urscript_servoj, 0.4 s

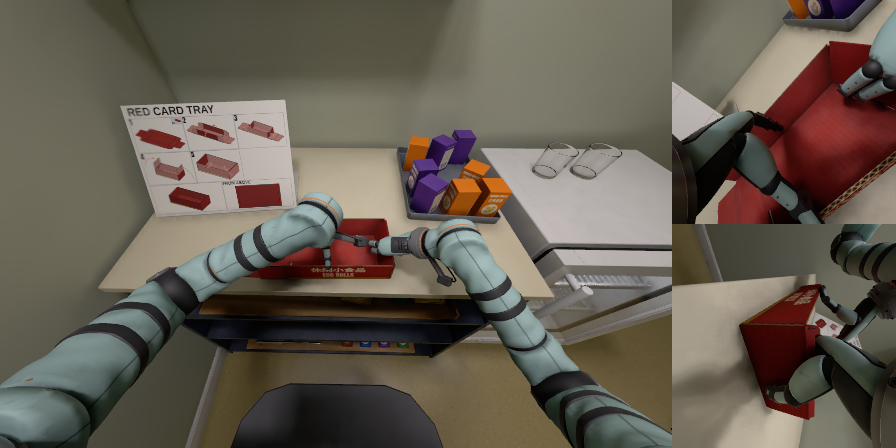R joints 24 30 -18 119 73 -82 -40, 479 -115 27, 61 3 -79, -3 100 2, 22, tips 13 23 104, 18 60 105, 4 56 106. L joints 55 23 -46 111 75 -135 118, 464 26 48, -10 -1 -99, -99 -1 10, 81, tips 14 32 88, 18 -91 103, 5 -130 84. Torso joints 234. Base. Head 1 42. Camera 146 1 505, 65 1 -76, 2 -100 0
servoj([0.4252, 0.5208, -0.3074, 2.0779, 1.2750, -1.4305, -0.6943]) # right
rq_move(185) # right
set_thumb([0.013, 0.023, 0.104]) # right
set_index([0.018, 0.060, 0.105]) # right
set_middle([0.004, 0.056, 0.106]) # right
servoj([0.9637, 0.3966, -0.8065, 1.9422, 1.3130, -2.3588, 2.0535]) # left
rq_move(0) # left
set_thumb([0.014, 0.032, 0.088]) # left
set_index([0.018, -0.091, 0.103]) # left
set_middle([0.005, -0.130, 0.084]) # left
set_torso([0.234])
set_base([0.000, 0.000, 0.0000])
set_head([0.0155, 0.7274])

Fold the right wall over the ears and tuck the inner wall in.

servoj([0.3897, 0.5230, -0.2586, 2.0482, 1.3776, -1.3551, -0.8559]) # right
rq_move(255) # right
set_thumb([0.016, 0.054, 0.091]) # right
set_index([0.017, 0.039, 0.098]) # right
set_middle([0.004, 0.045, 0.101]) # right
servoj([0.9547, 0.3988, -0.8157, 1.9483, 1.2853, -2.3433, 2.0445]) # left
set_thumb([0.013, 0.031, 0.088]) # left
set_index([0.018, -0.092, 0.103]) # left
set_middle([0.005, -0.120, 0.094]) # left
set_base([0.000, 0.000, -0.0003])
